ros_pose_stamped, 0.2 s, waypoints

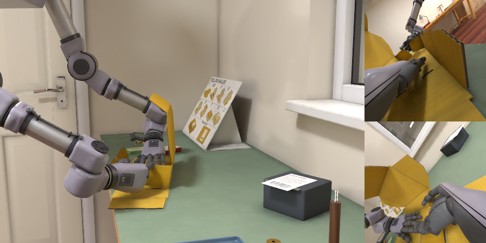R 338 -79 874, 9 99 -7, 98 -11 -19, 28, tips 18 17 126, 23 76 127, 5 44 69, -11 40 60, -27 38 55. L 367 133 764, -1 -23 -97, 10 97 -23, 30, tips 56 -104 74, 30 -143 97, 5 -155 100, -20 -144 97, -44 -121 87. Base. Camera 366 -1242 1180, 8 98 -16, 100 -9 -1
right_pose: {position: {x: 0.3378, y: -0.0794, z: 0.8738}, orientation: {x: -0.586, y: -0.438, z: -0.458, w: 0.505}}
right_gripper: {position: 0.0278}
right_thumb: {thumb_x: 0.0177, thumb_y: 0.0171, thumb_z: 0.1258}
right_index: {index_x: 0.0231, index_y: 0.0760, index_z: 0.1266}
right_middle: {middle_x: 0.0050, middle_y: 0.0439, middle_z: 0.0689}
right_ring: {ring_x: -0.0114, ring_y: 0.0401, ring_z: 0.0604}
right_little: {little_x: -0.0271, little_y: 0.0376, little_z: 0.0552}
left_pose: {position: {x: 0.3673, y: 0.1334, z: 0.7638}, orientation: {x: 0.052, y: 0.992, z: -0.118, w: 0.002}}
left_gripper: {position: 0.0298}
left_thumb: {thumb_x: 0.0558, thumb_y: -0.1040, thumb_z: 0.0743}
left_index: {index_x: 0.0303, index_y: -0.1430, index_z: 0.0968}
left_middle: {middle_x: 0.0050, middle_y: -0.1545, middle_z: 0.1005}
left_ring: {ring_x: -0.0201, ring_y: -0.1444, ring_z: 0.0974}
left_little: {little_x: -0.0440, little_y: -0.1209, little_z: 0.0871}
base: {forward: 0.0000, left: 0.0000, turn_left: 0.000}

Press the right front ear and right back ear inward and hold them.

right_pose: {position: {x: 0.3382, y: -0.0786, z: 0.8721}, orientation: {x: -0.586, y: -0.435, z: -0.457, w: 0.509}}
right_gripper: {position: 0.0277}
right_thumb: {thumb_x: 0.0157, thumb_y: 0.0152, thumb_z: 0.1248}
right_index: {index_x: 0.0241, index_y: 0.0780, index_z: 0.1256}
right_middle: {middle_x: 0.0050, middle_y: 0.0439, middle_z: 0.0709}
right_ring: {ring_x: -0.0114, ring_y: 0.0401, ring_z: 0.0624}
right_little: {little_x: -0.0271, little_y: 0.0376, little_z: 0.0562}
left_pose: {position: {x: 0.3648, y: 0.1436, z: 0.7501}, orientation: {x: 0.044, y: 0.997, z: -0.069, w: -0.003}}
left_gripper: {position: 0.0149}
left_index: {index_x: 0.0283, index_y: -0.1311, index_z: 0.1087}
left_middle: {middle_x: 0.0050, middle_y: -0.1250, middle_z: 0.1241}
left_ring: {ring_x: -0.0191, ring_y: -0.1407, ring_z: 0.1017}
left_little: {little_x: -0.0442, little_y: -0.1229, little_z: 0.0838}
base: {forward: 0.0002, left: 0.0000, turn_left: 0.000}
